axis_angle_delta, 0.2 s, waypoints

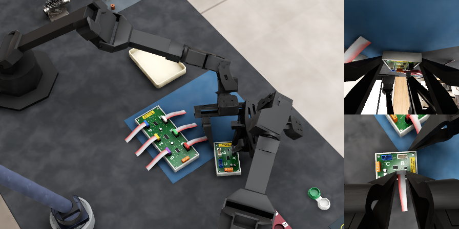R 433 -57 47, -36 20 -91, 47 88 1, 16. L 423 -24 19, -33 -62 -71, 89 -46 -1, 59. Camera -41 -591 1293, 26 47 -84, 85 -52 -3

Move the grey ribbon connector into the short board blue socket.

right position: -0.6 -1.1 0.4; rotation: 0.81 -0.45 0.39 5.0; gripper: 0.6
left position: 0.0 0.0 0.0; rotation: -0.85 0.53 -0.06 0.1; gripper: 4.9
